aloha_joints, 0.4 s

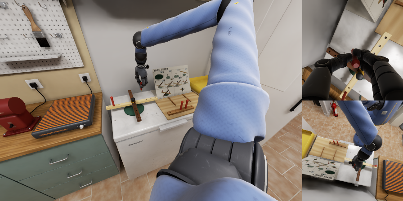R joints -20 126 14 111 -62 11 -47, 700 -608 199, 24 -16 -96, -97 4 -25, 1, tips 0 -12 176, 15 9 177, -15 13 178. Torso joints 607. Base. Head -49 35. Camera 112 -75 589, 54 -61 -58, -75 -66 0
[-0.357, 2.196, 0.253, 1.934, -1.089, 0.191, -0.822, 0.00, 0.000, -0.012, 0.176, 0.015, 0.009, 0.177, -0.015, 0.013, 0.178, 0.607, 0.000, 0.000, 0.000, -0.848, 0.612]

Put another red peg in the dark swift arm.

[-0.605, 2.362, 0.342, 1.626, -1.039, 0.504, -0.998, 0.00, 0.000, -0.005, 0.173, 0.015, 0.005, 0.176, -0.015, 0.006, 0.175, 0.606, 0.000, 0.000, 0.000, -0.847, 0.612]
